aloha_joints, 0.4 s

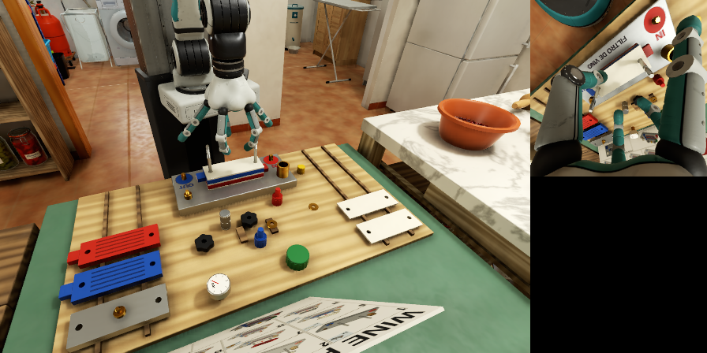R joints 15 8 109 0 62 -1, 514 -117 153, 1 0 -100, 97 -24 1, 64, tips 0 -40 147, 105 -34 137, 24 32 146, -24 32 146, -107 -35 135. Torso joints 527. Base. Camera 983 -384 481, -61 48 -63, 60 80 3
[0.255, 0.143, 1.907, 0.000, 1.081, -0.015, 0.41, 0.000, -0.040, 0.147, 0.105, -0.034, 0.137, 0.024, 0.032, 0.146, -0.024, 0.032, 0.146, -0.107, -0.035, 0.135, 0.527, 0.000, 0.000, 0.000]

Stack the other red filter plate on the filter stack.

[0.255, 0.137, 1.893, -0.001, 1.104, -0.015, 0.41, 0.000, -0.040, 0.147, 0.113, -0.036, 0.129, 0.024, 0.033, 0.146, -0.023, 0.033, 0.147, -0.113, -0.036, 0.129, 0.527, 0.000, 0.000, 0.000]
